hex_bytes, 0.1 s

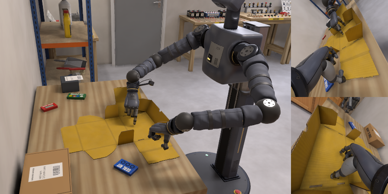R -32 751 1257, 0 100 1, 2 1 -100, 57, tips 15 -3 125, 15 95 126, 6 43 74, -10 41 66, -21 39 59. L 79 709 969, -20 98 4, 59 15 -79, 28, tips 16 -17 107, 16 -77 107, 6 -44 74, -10 -40 66, -21 -39 59. Base. Camera 778, 2 45 90, 100 -4 0

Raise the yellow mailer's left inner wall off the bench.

84F82180F7F58027208C28007ED7FB7FA8117FB80080080080080080080080080082F880891800800800B49800800800800800800800800800800800800800800800800800800
